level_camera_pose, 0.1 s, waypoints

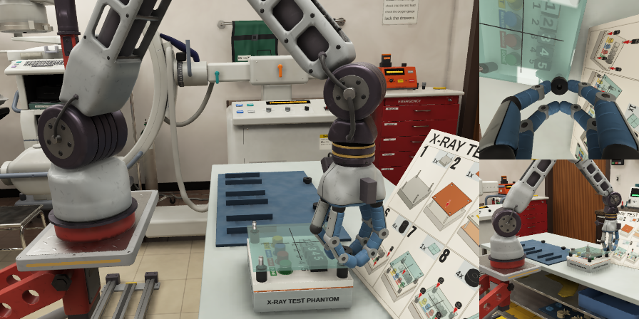R 161 302 541, 1 100 1, 97 -1 25, 21, tips 18 -18 147, 18 19 147, -18 7 143, -18 -5 143. Base. Camera 405, -1 26 97, 100 3 0
R540576385501600501597499525021t500500500i500500500m500500500r500500500 B500500500

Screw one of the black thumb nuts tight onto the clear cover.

R536576386501600500575499434007t500512495i500481493m500493497r500507497 B500499500
